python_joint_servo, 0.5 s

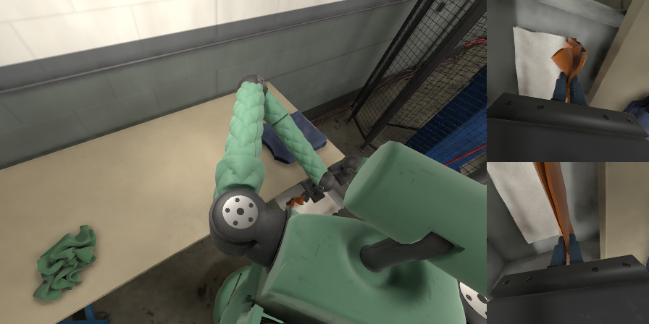R joints 79 42 -111 112 66 -58 -64, 669 -114 810, 10 14 -98, 61 77 18, 7. L joints 89 18 -127 121 -116 69 73, 520 -1 810, 10 14 -98, 61 78 17, 9. Torso joints 766. Base. Camera -97 210 1828, 56 13 -82, 34 -94 9
right.servo_j([1.384, 0.726, -1.934, 1.948, 1.155, -1.016, -1.125])
right.gripper.move(0.007)
left.servo_j([1.561, 0.316, -2.215, 2.110, -2.018, 1.202, 1.271])
left.gripper.move(0.009)
torso.move(0.766)
base.move(0.000, 0.000, 0.000)

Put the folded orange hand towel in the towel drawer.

right.servo_j([1.326, 0.733, -1.940, 1.925, 1.065, -0.942, -1.125])
right.gripper.move(0.006)
left.servo_j([1.511, 0.274, -2.243, 2.064, -2.073, 1.229, 1.317])
left.gripper.move(0.005)
